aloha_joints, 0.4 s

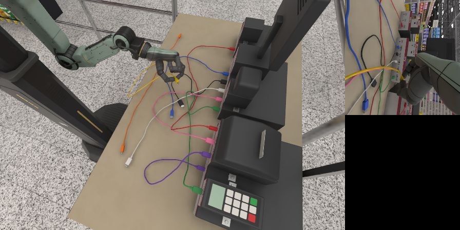R joints 81 -1 120 -8 -55 -54, 115 -559 126, -52 -61 -60, 73 -68 7, 0, tips 22 43 128, 24 69 131, 8 55 75, -14 52 67. Torso joints 654. Base. Camera -312 -717 679, 42 19 -89, 33 -94 -5
[1.411, -0.020, 2.091, -0.148, -0.963, -0.947, 0.00, 0.022, 0.043, 0.128, 0.024, 0.069, 0.131, 0.008, 0.055, 0.075, -0.014, 0.052, 0.067, 0.654, 0.000, 0.000, 0.000]

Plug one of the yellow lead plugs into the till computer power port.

[1.416, -0.021, 2.093, -0.141, -0.963, -0.951, 0.01, 0.024, 0.053, 0.124, 0.026, 0.060, 0.126, 0.008, 0.054, 0.075, -0.014, 0.052, 0.067, 0.654, 0.033, 0.000, 0.000]
